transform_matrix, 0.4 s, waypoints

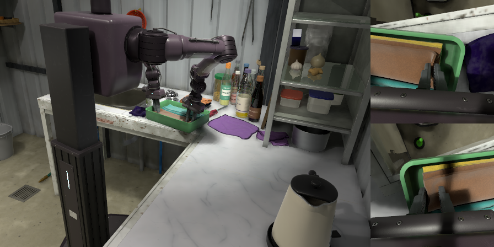R 507 -131 45, 1 17 -98, 4 98 17, 24. L 515 96 46, -1 -17 -98, 4 98 -18, 6. Camera -711 -839 676, 78 47 -42, 54 -84 5
right matrix: -0.999 0.038 0.006 0.507 0.039 0.984 0.175 -0.131 0.001 0.175 -0.985 0.045; gripper: 0.024
left matrix: -0.999 0.037 -0.009 0.515 0.038 0.984 -0.175 0.096 0.003 -0.175 -0.985 0.046; gripper: 0.006

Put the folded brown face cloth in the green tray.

right matrix: -0.999 0.037 0.004 0.507 0.038 0.985 0.170 -0.132 0.002 0.170 -0.985 0.046
left matrix: -0.999 0.037 -0.008 0.515 0.038 0.985 -0.171 0.096 0.002 -0.171 -0.985 0.046; gripper: 0.024
